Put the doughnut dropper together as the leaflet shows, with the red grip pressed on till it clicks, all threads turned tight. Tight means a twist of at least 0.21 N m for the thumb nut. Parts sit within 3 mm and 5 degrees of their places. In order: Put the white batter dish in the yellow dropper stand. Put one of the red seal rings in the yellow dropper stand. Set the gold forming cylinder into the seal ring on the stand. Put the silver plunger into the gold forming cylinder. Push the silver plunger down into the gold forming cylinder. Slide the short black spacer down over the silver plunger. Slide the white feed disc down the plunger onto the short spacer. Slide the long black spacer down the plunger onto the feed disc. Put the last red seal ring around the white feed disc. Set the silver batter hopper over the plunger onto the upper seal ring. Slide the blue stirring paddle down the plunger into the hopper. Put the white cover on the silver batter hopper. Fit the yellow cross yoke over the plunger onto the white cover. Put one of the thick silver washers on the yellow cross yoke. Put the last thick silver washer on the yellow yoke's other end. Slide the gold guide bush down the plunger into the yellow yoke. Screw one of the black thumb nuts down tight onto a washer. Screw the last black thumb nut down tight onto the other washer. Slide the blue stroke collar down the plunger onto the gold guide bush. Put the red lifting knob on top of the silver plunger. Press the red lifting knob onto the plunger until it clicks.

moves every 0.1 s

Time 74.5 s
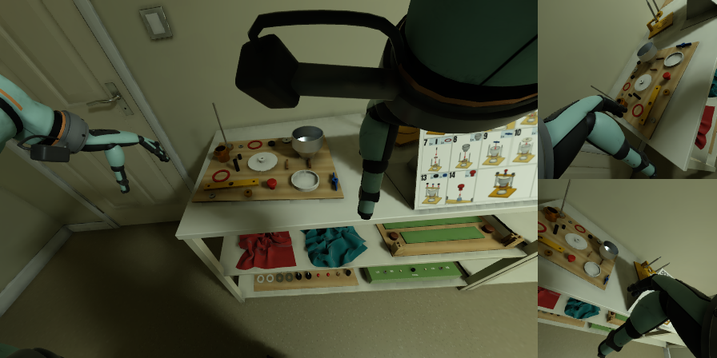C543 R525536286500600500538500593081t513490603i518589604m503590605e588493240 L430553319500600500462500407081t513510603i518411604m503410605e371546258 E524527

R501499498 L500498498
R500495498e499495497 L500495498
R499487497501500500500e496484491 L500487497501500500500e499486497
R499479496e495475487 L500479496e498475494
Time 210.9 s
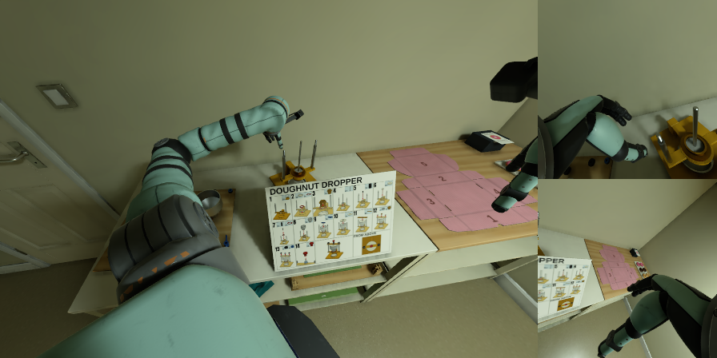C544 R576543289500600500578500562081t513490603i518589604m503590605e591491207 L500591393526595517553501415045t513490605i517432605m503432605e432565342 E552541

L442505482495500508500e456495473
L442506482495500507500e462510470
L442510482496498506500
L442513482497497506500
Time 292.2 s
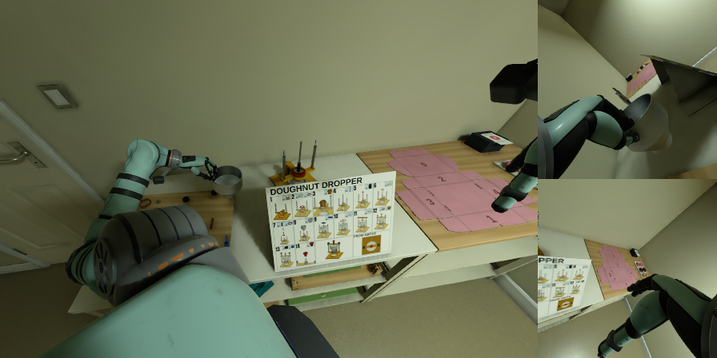C544 R577543289500600500578500562081t513490603i518589604m503590605e591491207 L448603365533594509413534465000t512468605i519457606m504454606e404595287 E552541

L543464504500490497500
L543463504500490497500
L543464505500490497500e504495522
L544466508501490496500
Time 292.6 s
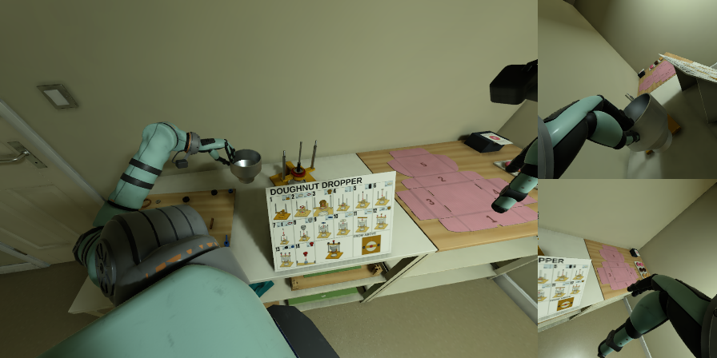C544 R577543289500600500578500562081t513490603i518589604m503590605e591491207 L467589368534593514420536452000t513468605i519457606m504454606e404593295 E552541

L546469511501489496500
L546473515501489497500
L546477519501489497500
L546481523501489496500e520489541
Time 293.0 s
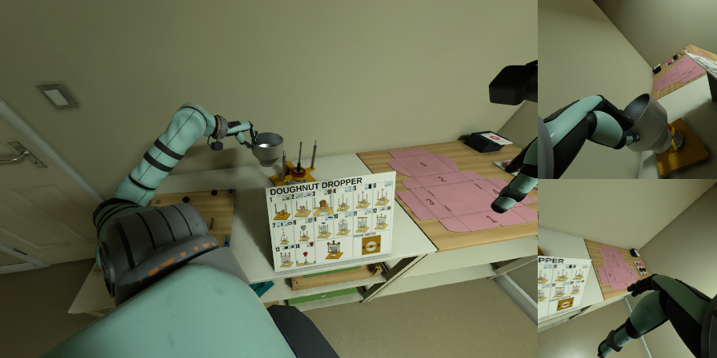C544 R577543289500600500578500562081t513490603i518589604m503590605e591491207 L487579376534592520431539439000t513468605i519457606m504454605e408586310 E552541

L546484525502489496500e526490541
L546485526502489497500e528487540
L544486527502489497500
L542488527502490497500
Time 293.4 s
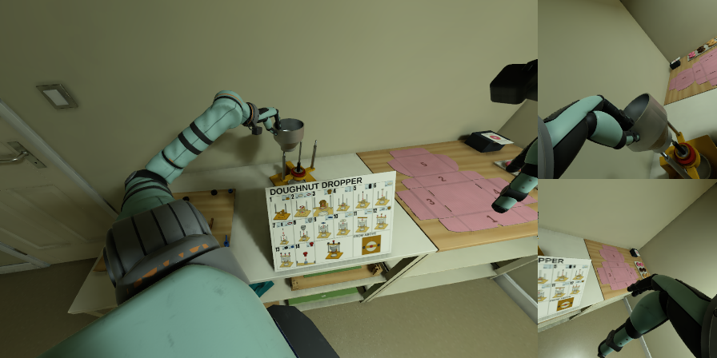C544 R577543289500600500578500562081t513490603i518589604m503590605e591491206 L507574389534590526443542430000t513468605i519457606m504454605e419579328 E552541

L538490525502492497500
L528493520
L517495515502499498500
L509497510
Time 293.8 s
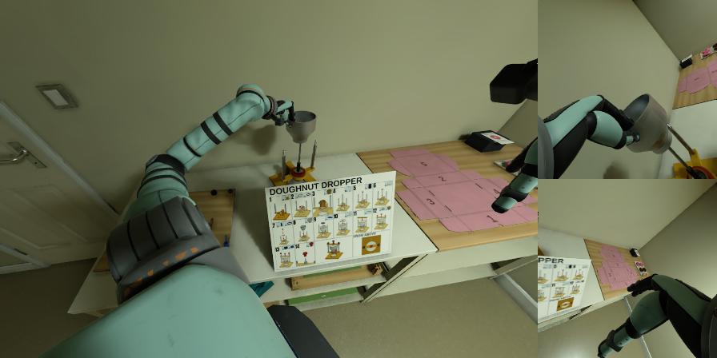C544 R577543289500600500578500562081t513490603i518589604m503590605e590491206 L517573397535589529447544427000t513468605i519457606m504454605e429575337 E552541

L504498505
L502497501
hold
hold
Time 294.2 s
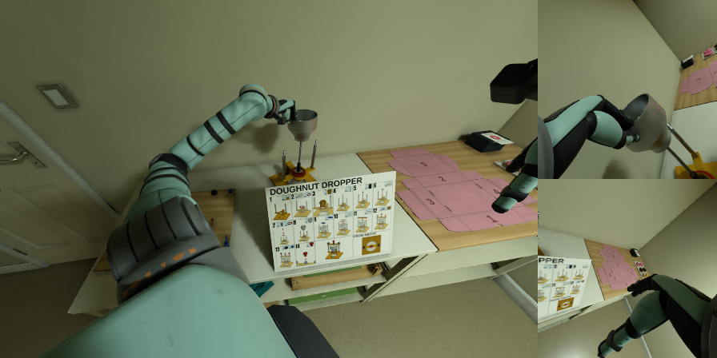C544 R577543289500600500578500562081t513490603i518589604m503590605e591491206 L519573399535589529447544427000t513468605i519457606m504454605e431575338 E552541

L500498498501500500500
hold
hold
hold
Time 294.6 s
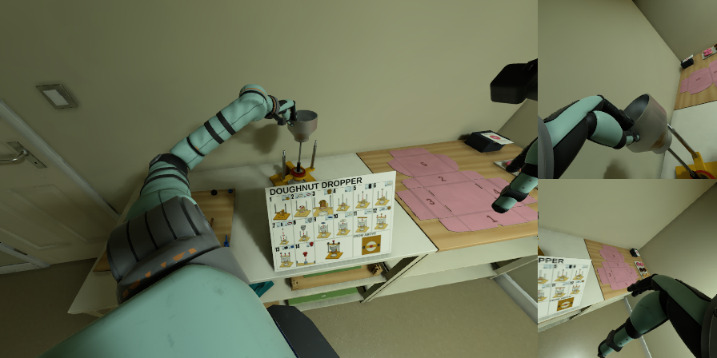C544 R577543289500600500578500562081t513490603i518589604m503590605e591491206 L519573399535589530447545428000t513468605i519457606m504454605e431575338 E552541

L500503496503500501500
L502512493504500503500
L502525494
L501536497e502528489
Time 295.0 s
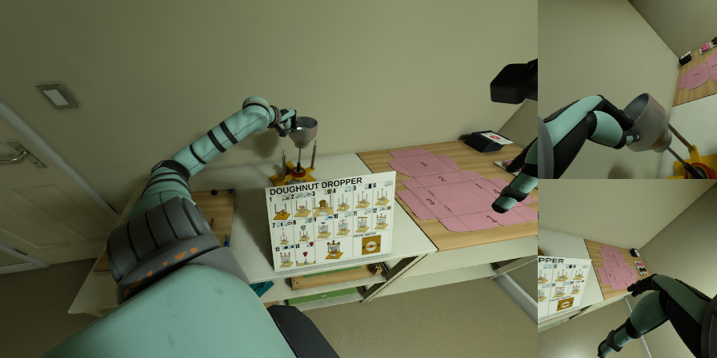C544 R577543289500600500578500562081t513490603i518589604m503590605e591491207 L519582398532589533446545429000t513468605i519457606m504454605e431579337 E552541

L499541499501500500500
L499542499
L500541498
L500537497
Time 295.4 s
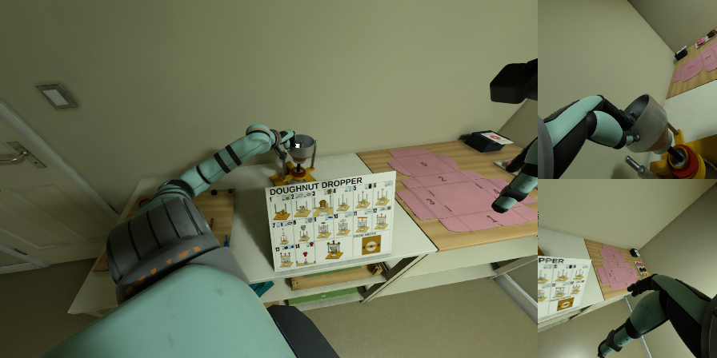C544 R577543289500600500578500562081t513490603i518589604m503590605e591491206 L519601398532589533446546429000t513468605i519457606m504454605e432591330 E552541

L500527497
L500518498
L499510498
L499505498
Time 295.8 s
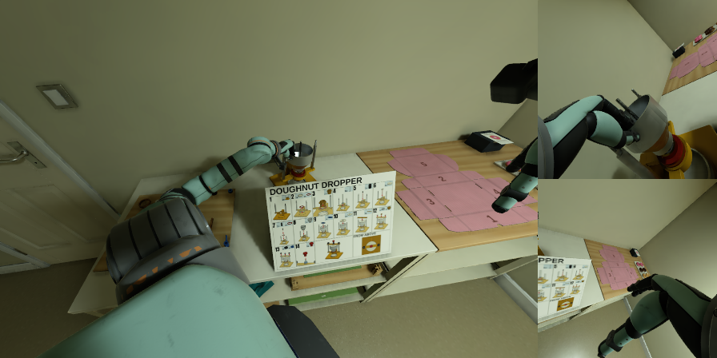C544 R577543289500600500578500562081t513490603i518589604m503590605e591491206 L519610398532589533446546429000t513469605i519457606m504454605e432597327 E552541

hold
hold
hold
hold
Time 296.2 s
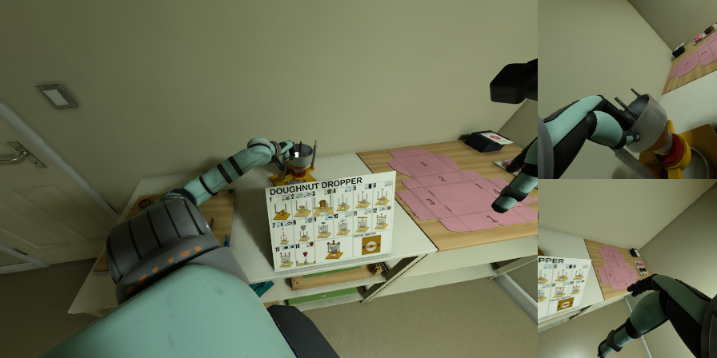C544 R577543289500600500578500562081t513490603i518589604m503590605e591491206 L519610398532589533446546429000t513469605i519457606m504454605e432597327 E552541

hold
hold
hold
L498501496503500498500
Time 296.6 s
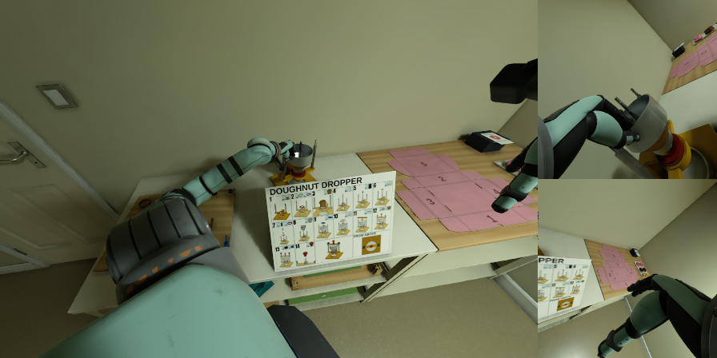C544 R577543289500600500578500562081t513490603i518589604m503590605e591491206 L519610398532589533446546430000t513468605i519457606m504454605e432597327 E552541

L496504493506500496500
L495504493506500496500
L496503495504500497500
L499502497
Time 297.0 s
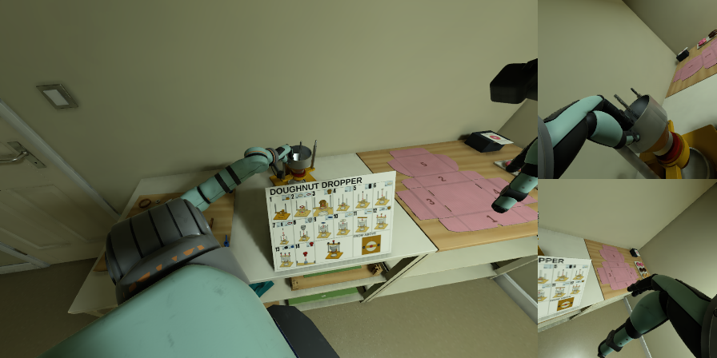C544 R577543289500600500578500562081t513490603i518589604m503590605e591491207 L518613396536585539448553433000t513469605i519457606m504454605e431602321 E552541

L500502498
L501501499501500500500
L501501500
L501500500499500501500
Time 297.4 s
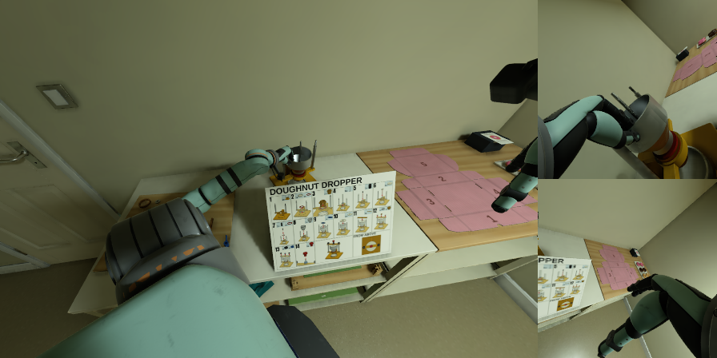C544 R577543289500600500578500562081t513490603i518589604m503590605e591491207 L518615396536585539448553433000t513469605i519457606m504454605e431603321 E552541

L501498501497500502500
L502497501497500503500
L502497501497500503500
L502497500
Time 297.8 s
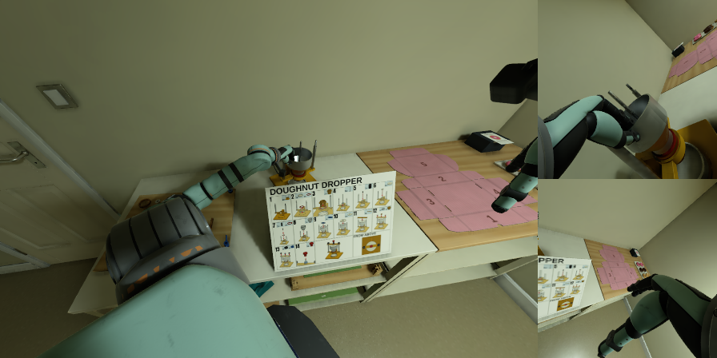C544 R577543289500600500578500562081t513490603i518589604m503590605e591491207 L519615397532588535446547430000t513469605i519457606m504454605e432600324 E552541

L501496500499500501500
hold
hold
hold
